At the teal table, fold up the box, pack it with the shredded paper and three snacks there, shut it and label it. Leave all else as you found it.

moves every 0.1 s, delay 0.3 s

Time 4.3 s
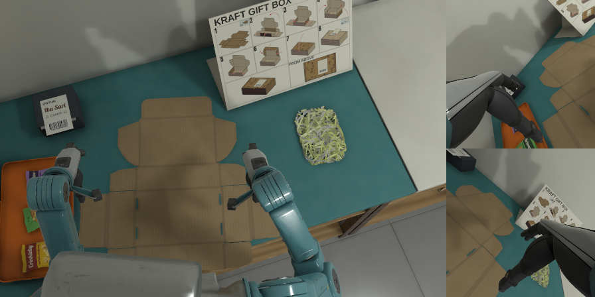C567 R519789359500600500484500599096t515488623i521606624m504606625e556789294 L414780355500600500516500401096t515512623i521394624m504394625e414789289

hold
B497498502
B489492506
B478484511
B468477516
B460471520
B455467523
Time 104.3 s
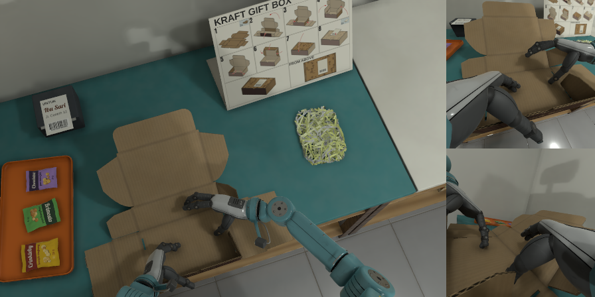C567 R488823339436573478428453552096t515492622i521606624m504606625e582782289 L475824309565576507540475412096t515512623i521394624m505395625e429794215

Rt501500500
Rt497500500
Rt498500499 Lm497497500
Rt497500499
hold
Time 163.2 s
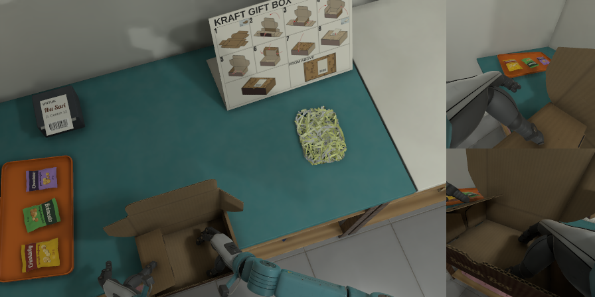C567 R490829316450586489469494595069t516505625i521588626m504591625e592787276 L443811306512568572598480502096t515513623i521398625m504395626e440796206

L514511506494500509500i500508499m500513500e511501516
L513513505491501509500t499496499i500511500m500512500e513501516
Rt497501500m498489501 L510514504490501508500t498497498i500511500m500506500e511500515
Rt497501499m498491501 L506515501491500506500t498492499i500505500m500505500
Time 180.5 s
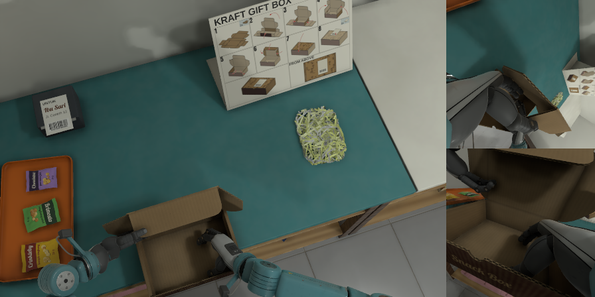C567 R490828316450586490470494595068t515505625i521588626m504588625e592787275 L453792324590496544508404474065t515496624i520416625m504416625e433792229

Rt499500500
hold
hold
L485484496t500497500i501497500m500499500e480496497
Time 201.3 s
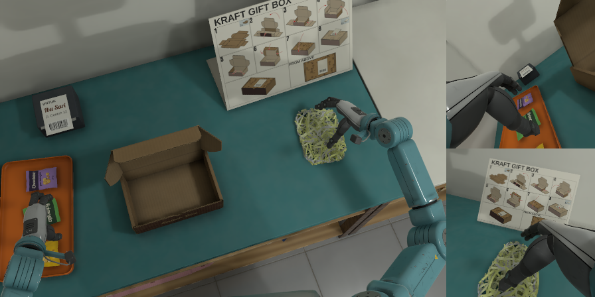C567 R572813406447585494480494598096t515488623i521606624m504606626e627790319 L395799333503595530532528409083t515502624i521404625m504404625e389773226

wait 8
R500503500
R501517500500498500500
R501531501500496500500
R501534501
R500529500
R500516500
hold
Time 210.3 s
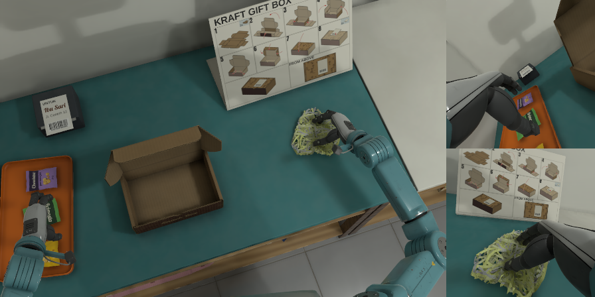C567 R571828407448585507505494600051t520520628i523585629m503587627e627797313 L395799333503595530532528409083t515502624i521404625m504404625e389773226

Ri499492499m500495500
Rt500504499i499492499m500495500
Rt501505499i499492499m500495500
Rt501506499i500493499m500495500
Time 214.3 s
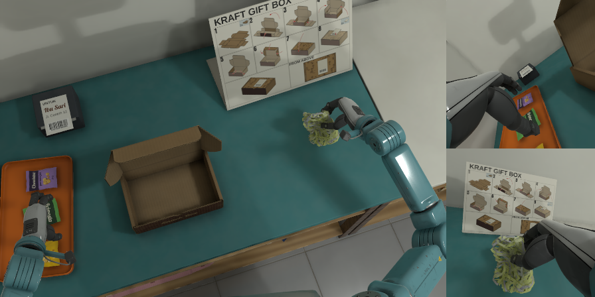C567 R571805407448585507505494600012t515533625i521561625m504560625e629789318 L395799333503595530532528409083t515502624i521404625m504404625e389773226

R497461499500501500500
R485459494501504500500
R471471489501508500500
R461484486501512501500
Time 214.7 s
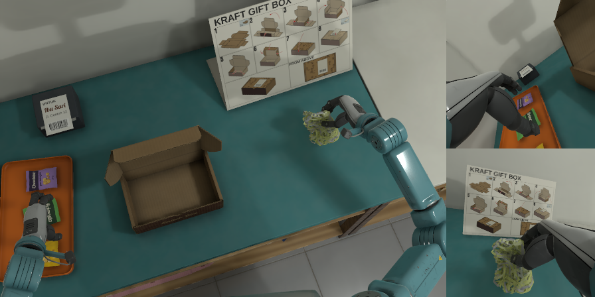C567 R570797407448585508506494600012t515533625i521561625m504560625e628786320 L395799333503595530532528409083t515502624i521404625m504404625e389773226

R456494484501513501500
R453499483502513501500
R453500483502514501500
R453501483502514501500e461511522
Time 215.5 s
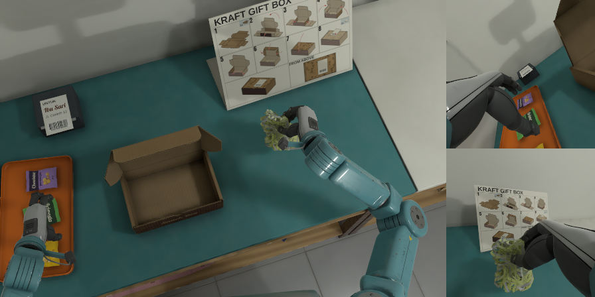C567 R536789394453583530540490591012t515533625i521561625m504560625e605793334 L395799333503595530532528409083t515502624i521404625m504404625e389773226

hold
hold
hold
hold
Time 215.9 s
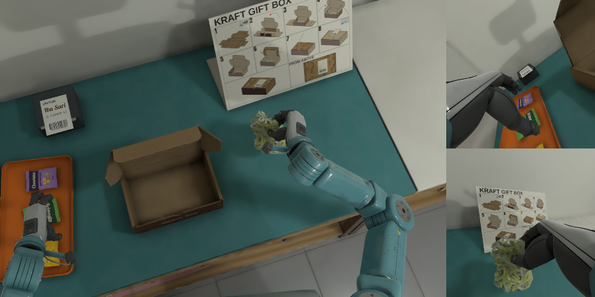C567 R533789393454583531543490590012t515533625i521561625m504560625e602793335 L395799333503595530532528409083t515502624i521404625m504404625e389773226

Le501504501
Le504518504
Le507529507
Le510536510
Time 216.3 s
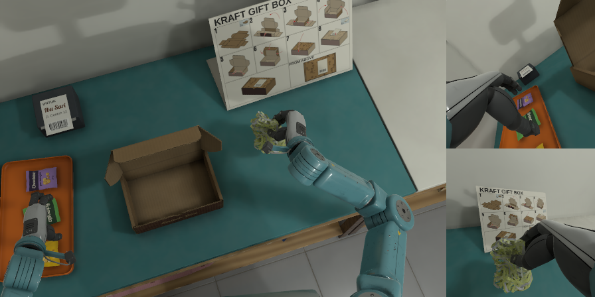C567 R533789393454583531542490590012t515533625i521561625m504560625e602793335 L395798333503595530532528409083t515502624i521404625m504404625e389774226

Le514539514
Le517540517
Le520538520
L500500501e522536523
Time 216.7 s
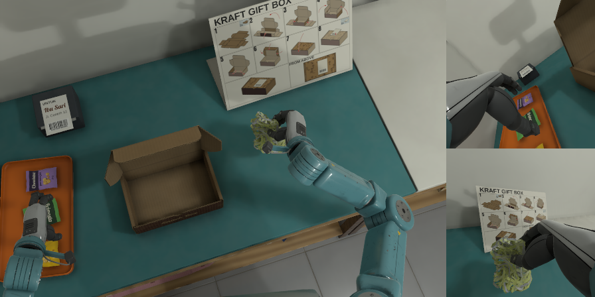C567 R533789393454583531542490590012t515533625i521561625m504560625e602793335 L395799333504595530532528409083t515502624i521404625m504404625e393788230

Le524533526
Le526531528
L500500500e528527529
Le529523530
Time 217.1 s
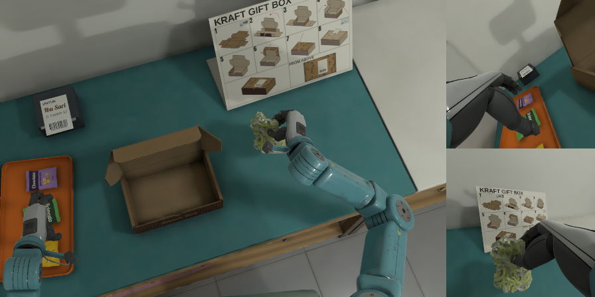C567 R533789393454583531542490590012t515533625i521561625m504560625e603793335 L395798333504595531532528410083t515502624i521404625m504404625e402804239

Le530519532
Le531515533
Le531511533
Le524506525
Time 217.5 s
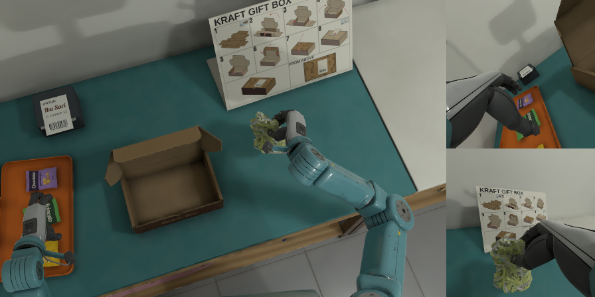C567 R533789393454583531542490590012t515533625i521561625m504560625e602793335 L395799333504595531532528410083t515502624i521404625m504404625e414814253

hold
L500500500
hold
hold
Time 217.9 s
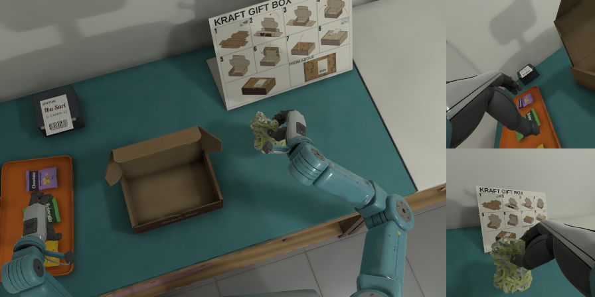C567 R533789393454583531542490590012t515533625i521561625m504560625e602793335 L395799333504595531532528409083t515502624i521404625m504404625e424817263

hold
hold
R501500501 L501500501 B499501500
R503500503 L503500503 B498503500
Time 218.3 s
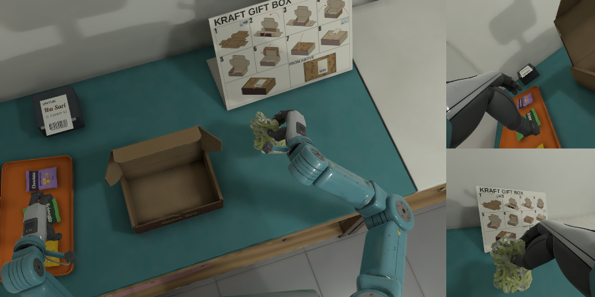C567 R533789393454583531542490590012t515533625i521561625m504560625e603793335 L395799333503595530532528409083t515502624i521404625m504404625e424817263

R504499505 L504500505 B497505500
R505500507 L505500507 B495507500
R507500509 L507500509 B493509500
R508500510 L508499510 B492511500
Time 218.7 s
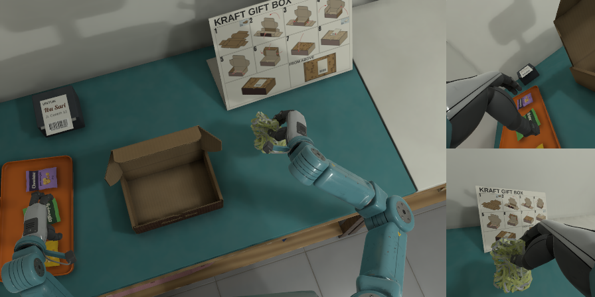C567 R533789393453583531542490590012t515533625i521561625m504560625e602793334 L395799333503595530532528409083t515502624i521404625m504404625e423817262

R509499511 L509500511 B492512500
R509500512 L509500512 B492512500
R509500512 L509500512 B493511500
R508500511 L508500511 B493510500
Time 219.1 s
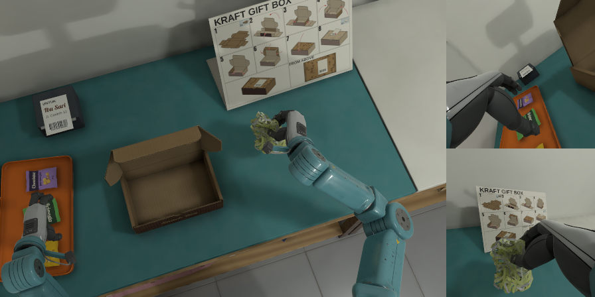C567 R533789393454583531542490590012t515533625i521561625m504560625e601792329 L395799333503595530532528409083t515502624i521404625m504404625e421817260

R507500510 L508500510 B493510500
R506500508 L506500508 B494508500
R505499505 L505500506 B496506500
R504501504 L504500504 B498504500
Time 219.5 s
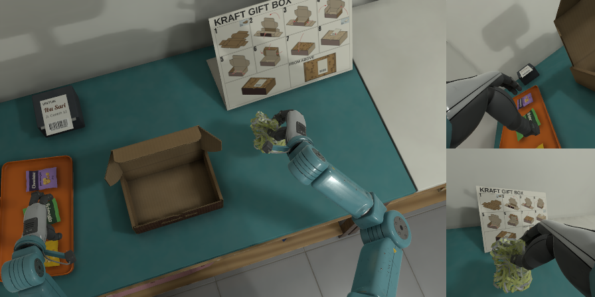C567 R533789393454583531542490590012t515533625i521561625m504560625e598791324 L395799333503595530532528409083t515502624i521404625m504404625e419816258

hold
hold
hold
hold
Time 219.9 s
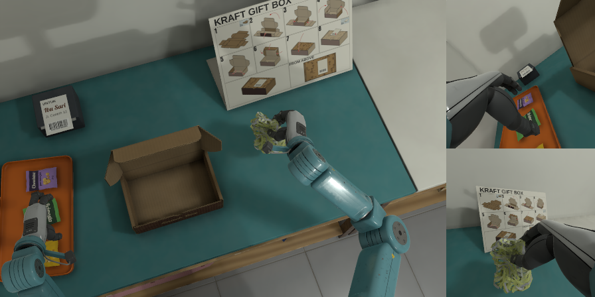C567 R533789393454583531542490590012t515533625i521561625m504560625e598791322 L395799333503595530532528409083t515502624i521404625m504404625e419816257

hold
R500500500 L500500500
R500499500 L500499500
Re499502503 Le497502504
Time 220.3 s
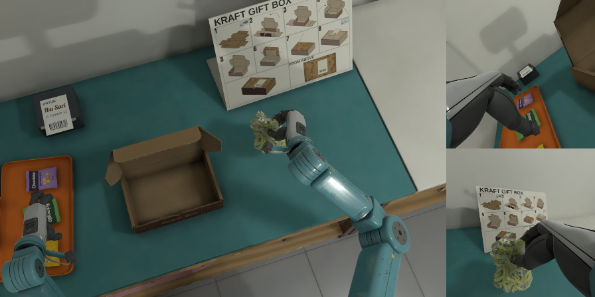C567 R533789393454583531542490590012t515533625i521561625m504560625e598791322 L395799333503595530532528409083t515502624i521404625m504404625e419816257

R500499500e499506506 L500499500e495506508
Re498509509 Le493508511
Re497510510 L500498500e492509513
Re497511511 Le492509514
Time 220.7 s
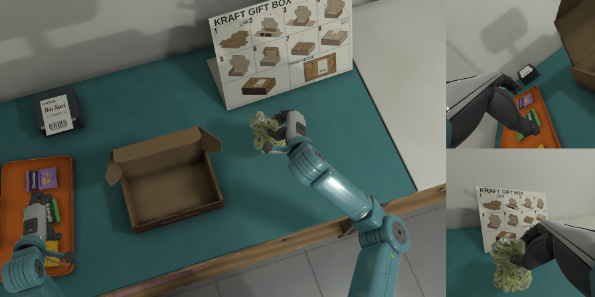C567 R533789393454583531542490590012t515533625i521561625m504560625e597792323 L395798333503595530532528409083t515502624i521404625m504404625e418817259

Re497510511 L500500500e492509514
R500500500e497509510 Le493508512
Re498507507 L500500500e494506509
R500500500 L500500500e497503505
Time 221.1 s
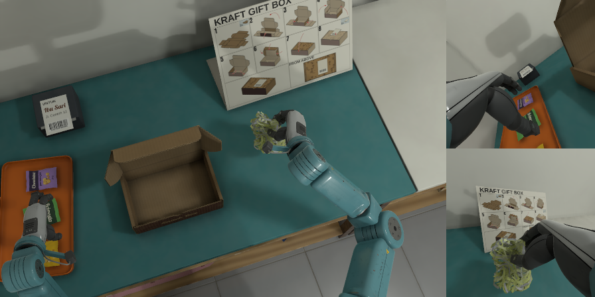C567 R533789393454583531542490590012t515533625i521561625m504560625e596797327 L395799333503595530532528409083t515502624i521404625m504404625e414821264

hold
L500500500
hold
hold
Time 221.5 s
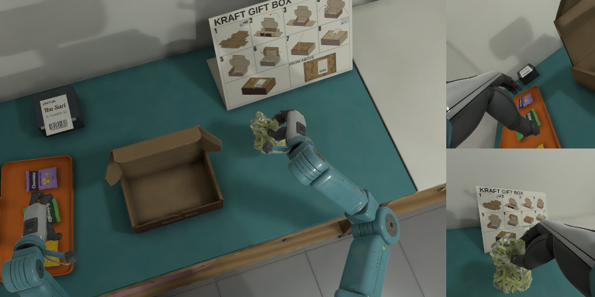C567 R533789393454583531542490590012t515533625i521561625m504560625e595799330 L395798333503595530532528410083t515502624i521404625m504404625e413823267

hold
hold
hold
hold
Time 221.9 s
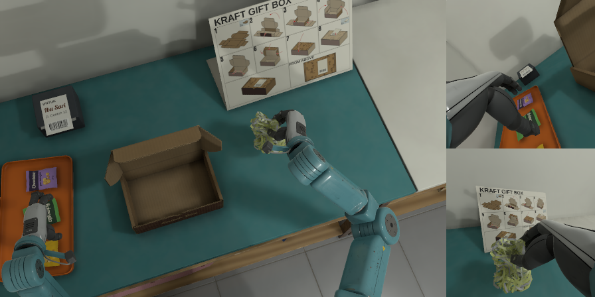C567 R533789393454583531542490590012t515533625i521561625m504560625e596799329 L395798333503595530532528409083t515502624i521404625m504404625e413823267

hold
R502508482499511500500
R503515466498522500500
R500513466498521500500e490505503
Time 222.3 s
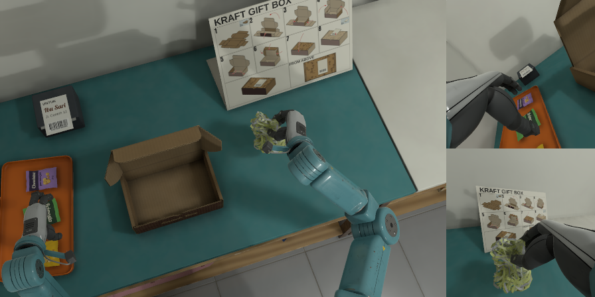C567 R534789393454583532544490589012t515533625i521561625m504560625e596799329 L395798333503595530532528409083t515502624i521404625m504404625e413823267

R496509474498515500500e506475508
R495508478498513500500e520446510
R498509478498513500500e518435509
R492509478498511501500e503436509
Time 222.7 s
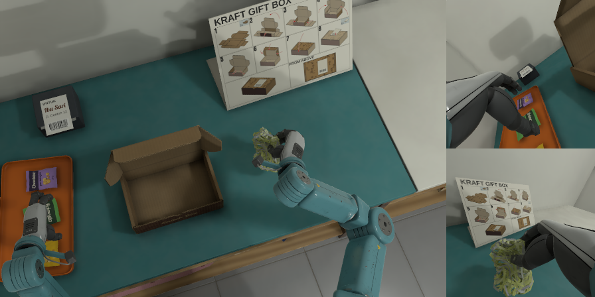C567 R533794381463584540565492576012t515533625i521561625m504560625e594797331 L395799333503595530532528409083t515502624i521404625m504404625e413823267

R481508478497510501500e483439512
R474506477498509500500e468445513
R466504478499507499500e456457513
R457502481e448469511
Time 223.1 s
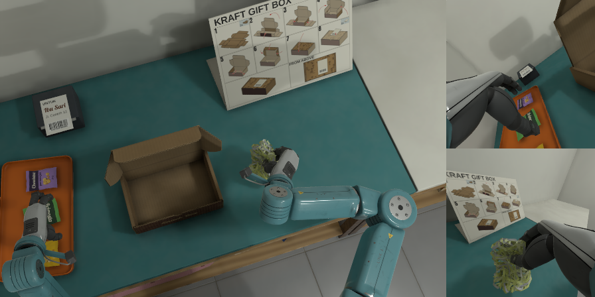C567 R528798370470584545578494563012t515533625i521561625m504560625e595770335 L395798333503595530532528409083t515502624i521404625m504404625e413823267

R450501483499501500500e443476507
R448500484e443483503
R448501487e443482497
R447503491e445484493
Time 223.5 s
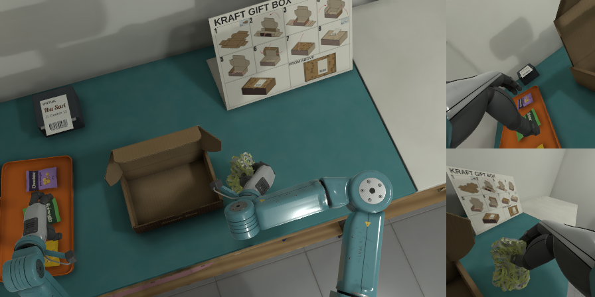C567 R512799363473585546581494559012t515533625i521561625m504560625e574755340 L395798334503595530532528409083t515502624i521404625m504404625e413823267

R447503496e447487489
R447504499e448498488
R447505501e451506487
R448508502e453520488
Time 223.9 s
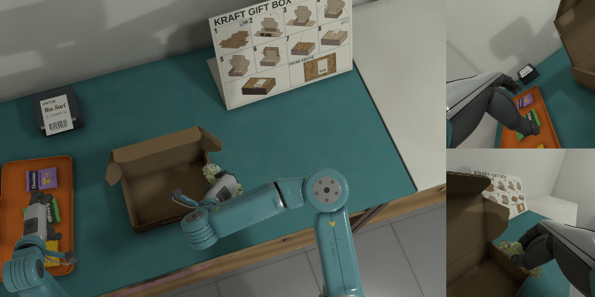C567 R487800358473585545581494558012t515533625i521561625m504560625e549749337 L395798333503595530532528409083t515502624i521404625m504404625e413823267

R459518504e465535493
R474532506e479547498
R488542507e491551501
R496545507e498547501
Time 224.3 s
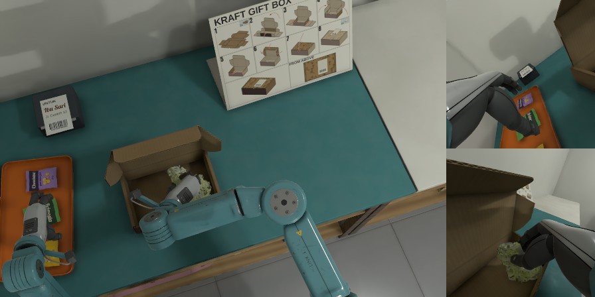C567 R468804359473585545581494559012t515533625i521561625m504560625e530757331 L395799333503595530532528410083t515502624i521404625m504404625e413823267

R499540506e500539500
R499531504e501531498
R500519502e501519498
hold
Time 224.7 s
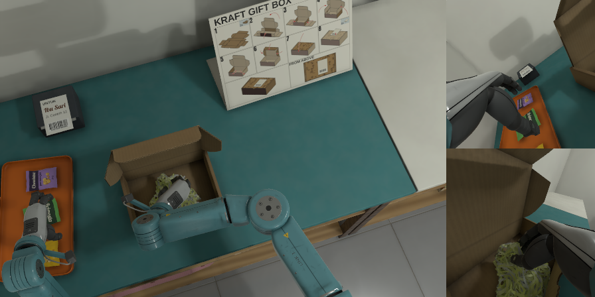C567 R465824362473585545581494559012t515533625i521561625m504560625e527776331 L395799333503595530532528409083t515502624i521404625m504404625e413823267

hold
hold
Rt500496500i500504500m500504500 L497503496498501500500t500495500i500506500m500505500
R500499500t500491500i500509500m500510500 L494505492496501501500t500489500i500511500m500511500e489499491
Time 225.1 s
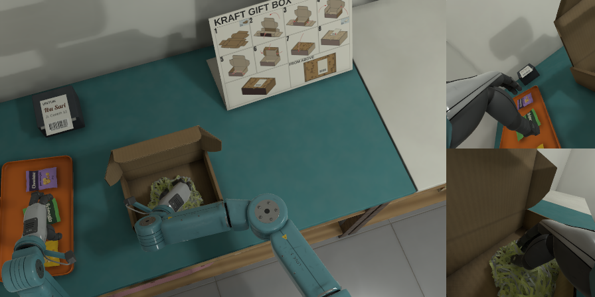C567 R465827362473585545581494559012t515533625i521561625m504560625e528781331 L395799333503595530532528409083t515502624i521404625m504404625e413823267

R500498500t500486500i500514500m500515500 L492506491496501501500t500488500i500513500m500513500e485498488
Rt500483500i500517500m500517500 L492506491495501501500t500488500i500512500m500512500e486497488
R500499500t500483500i500517500m500516500 L492507491495502500500t500496500i500506500m500505500e487497488
R500495499m500511500 L492507490495502500500t500496500i500504500m500505500e488497488
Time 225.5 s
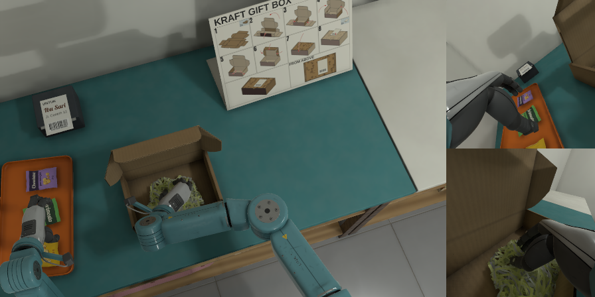C567 R464826362473585545581494559028t515525625i521569625m504569625e528781331 L393800331503596526531524408065t515493624i521414625m504413625e409822264

R501477495 L492507490496501501500t500497500e488498488
R506459492e505474505 L492505491496501501500t500501500i500501500m500500501e488497488
R518457491e515461509 L493506491495502501500t500495500i500504500m500501500e489496488
R530465493e526457511 L493506491495502501500t500498500i500501500e489496488
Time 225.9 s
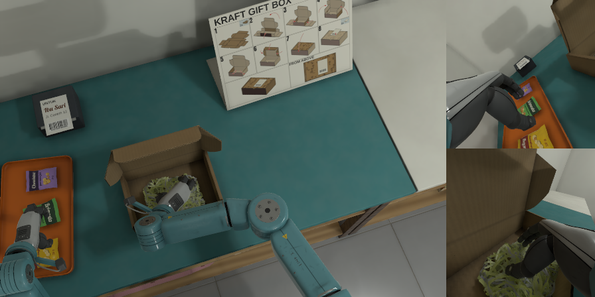C567 R465820361473585545581495559061t515509625i521585625m504585625e528778331 L389804326502598519529517406051t515487624i521421625m504421625e404821259

R543479497e537466513 L492507491496501501500t500495500i500502500m500502500e489496488
R547491499e541479512 L492506492496501500500t499500500i500498500m500501500e490496488
R531498500e527490507 L496503495t500501500
R511500500 L499501498499500500500t500501500
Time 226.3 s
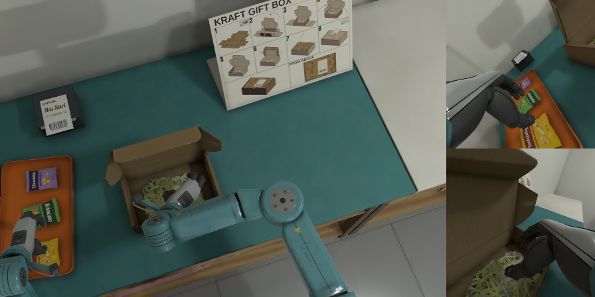C567 R479807358472585546580494559062t515509625i521585625m504585625e538763336 L386806321502599512526511404046t515484624i521423625m504422625e399820253

hold
hold
R523498501500498499500e520492503 L497502496498501501500
R544495503500495498500e545487506 L493505492496501501500e491496489
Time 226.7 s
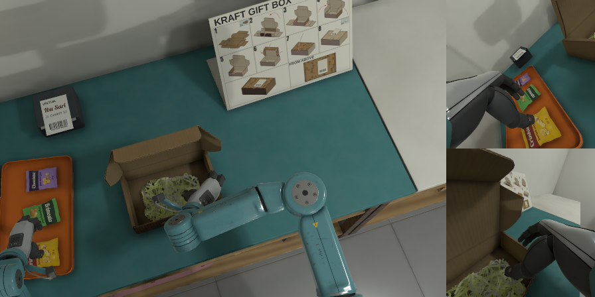C567 R485807358472585545580495559062t515509625i521585625m504585625e546760338 L385807321502599510526509404048t515485624i521422625m504422625e398819251

R548494507501487495500e556486504 L493506491495501501500e489494486
R540495510501480491500e557487499 L492506491495501501500e490494486
R531495512501476489500 L492507491496502500500e492495487
R525495513502475489500 L494507492496502500500e492495488
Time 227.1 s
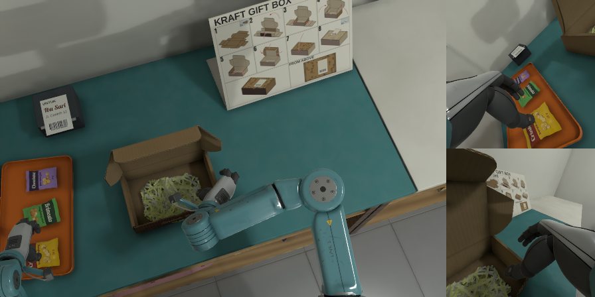C567 R501805361471586543571489570062t515509625i521585625m504585625e561756340 L382809317501600505524504403048t515485624i521422625m504422625e395817248

R520496513502475489500 L496505495e493496490
R518496513502476489500 L498504498e495496491
R517496513502476489500 L499503499e496497492
R517496513502475489500 L500503500e496497493
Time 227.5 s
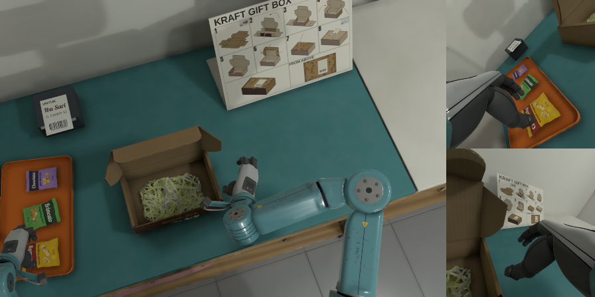C567 R511803366471590534539478590062t515509625i521585625m504585625e583752337 L380812314501600500522500403048t515485624i521422625m504422625e392815243

R517496513501475490500 L500504500e496497493
R516496513501475490500 L500503500e497497493
R516496513502475489500 L500503500e498498495
R515497513502477490500 L500503500
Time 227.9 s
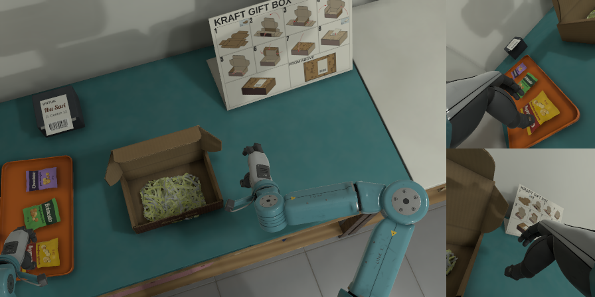C567 R518801371474593527500473596062t515509625i521585625m504585625e601752330 L380813314501600500522500403048t515485624i521422625m504422625e390814239

R509498508501485494500 L500502500
L500501500
R500500500
hold
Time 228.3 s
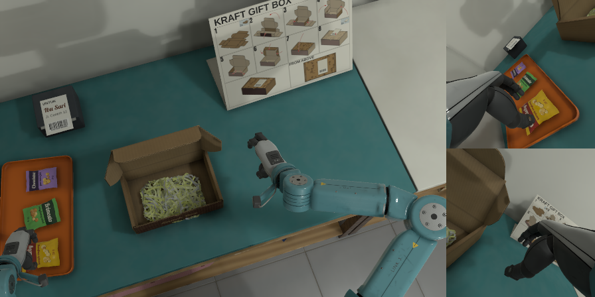C567 R523800376479595522472472592062t515509625i521585625m504585625e611753323 L380814314501600500522500403048t515485624i521422625m504422625e390814238

hold
hold
L498517500
L498533500500501500500
L498535499
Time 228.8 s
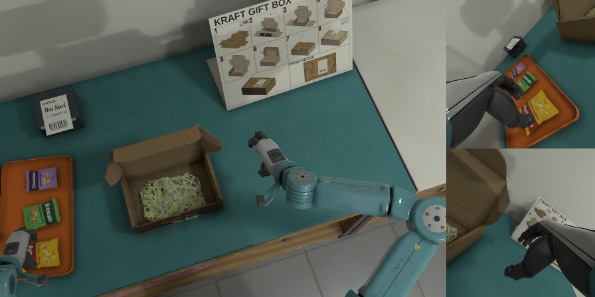C567 R523800376479595522471472592062t515509625i521585625m504585625e612754323 L380815314500600500522500403048t515485624i521422625m504422625e390814238

L499527499500501500500
L500516500
Lm500499500
hold
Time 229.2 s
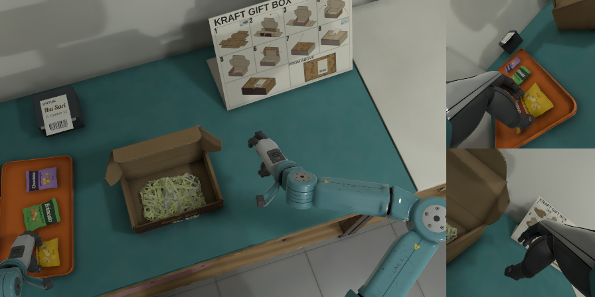C567 R523800375479595522471472592062t515509625i521585625m504585625e612754323 L379827314501600500521500402048t515485624i521422625m504422625e393820232

hold
hold
Lt501492500i500504500m500504500
Lt500494501i502503501m499503501
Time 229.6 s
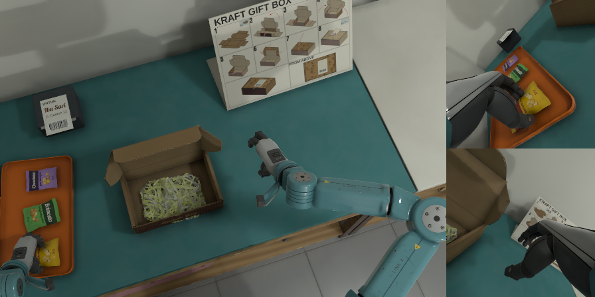C567 R523800375479595522471472592062t515509625i521585625m504585625e612754323 L379828314501600500521500402048t515485624i521422625m504422625e394820232

Lt500493500i502503501m499503501
Lt500492500i502503501m499503501
Lt501491500i501504500m500503501
Lt501492500i500505500m500504501
Lt501492500i500505500m500504501
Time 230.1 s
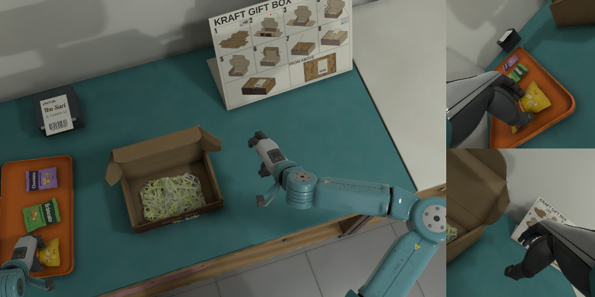C567 R523800375479595522471472592062t515509625i521585625m504585625e612754323 L379828314500600500521500402038t515478625i523425626m503425626e394820232

Lt501491499i500505500m500505500
Lt501491499i500505500m500505500
Lt501490498i499506499m500506499
Lt501491498i499506499m500506499
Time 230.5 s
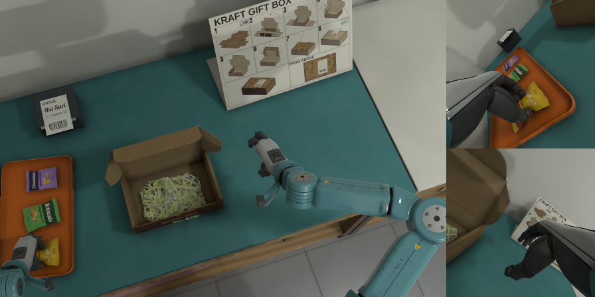C567 R523800375479595522471472592062t515509625i521585625m504585625e612754323 L379828314500600501521500402028t516471625i523428626m503428627e394820232

Lt501491498i499506499m501506499
Li500505499m501506499
Li500506499m501506499e503503503
Lm500506498e512511512
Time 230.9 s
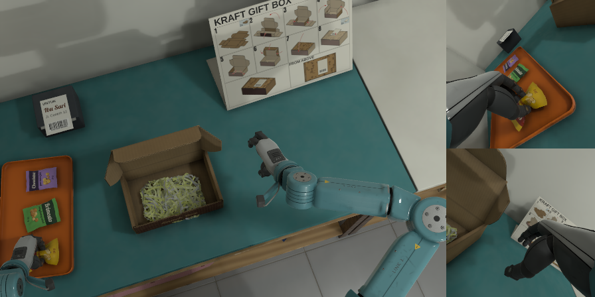C567 R523800375479595522471472592062t515509625i521585625m504585625e612754323 L379828314500600500521500402016t517463624i522433626m503433626e394820232

Li499505499m500506498e521518521
Li499505499m500506498e525519526
Li499505499e526517528
Li500506499m500505499e527514529
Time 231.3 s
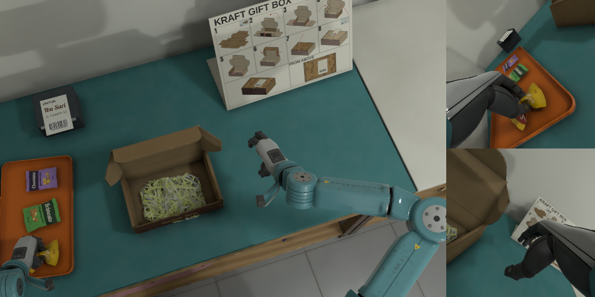C567 R523800375479595522471472592062t515509625i521585625m504585625e612753323 L379828314501600500521500402010t518461624i522436626m504437626e399824236

L500500500499500501500m500505498e527510530
Li500506498m501505498e527507530
Li499506498m501506498e523504526
Li499506498
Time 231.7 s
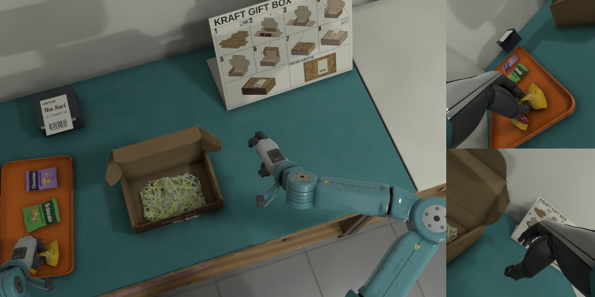C567 R523800375479595522471472592062t515509625i521585625m504585625e612753323 L379828314501600501521500402007t518461624i522439625m504440625e410831249

L500501500m500505498
Li499505499m500506498
Li500505499
Li500506498m500506498
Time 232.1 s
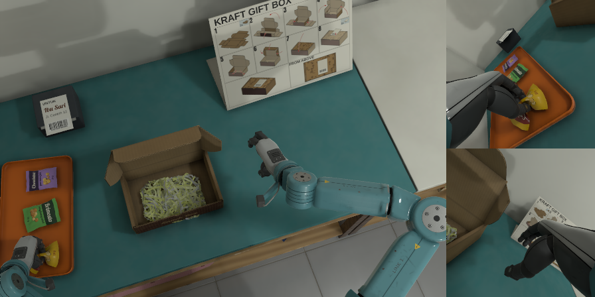C567 R523800375479595522471472592062t515509625i521585625m504585625e612754323 L379828314500600500521500402005t518462624i522442625m504443624e416832256

Li500507498
Lt498498499i499502499m500500501
Lt497500500i499498501m500503501
hold
